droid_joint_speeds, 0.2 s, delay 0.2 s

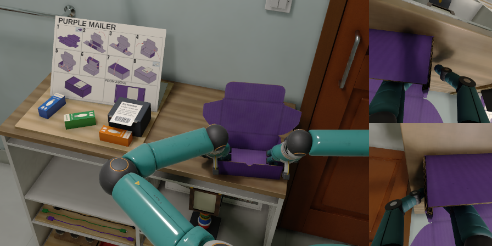R joints 127 45 -89 98 65 -74 1, 625 -12 25, 54 2 -84, 4 100 5, 2, tips 0 -15 144, 12 4 145, -12 4 145. L joints 108 74 -72 109 65 -66 -25, 637 194 26, 54 -9 -84, 6 100 -6, 16, tips 0 17 145, 12 -16 146, -12 -17 146. Torso joints 304. Base. Camera -350 329 995, 76 -2 -64, 0 -100 4

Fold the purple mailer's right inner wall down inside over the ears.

[0.00, 0.00, 0.00, -0.01, 0.00, 0.00, 0.00, 1.00, 0.000, 0.000, 0.000, 0.000, 0.000, 0.000, 0.000, 0.000, 0.000, 0.25, 0.07, 0.18, 0.00, 0.32, -0.29, -0.14, 0.87, 0.000, 0.000, 0.000, 0.000, 0.000, 0.000, 0.000, 0.000, 0.000, 0.000, 0.000, 0.000, 0.00]
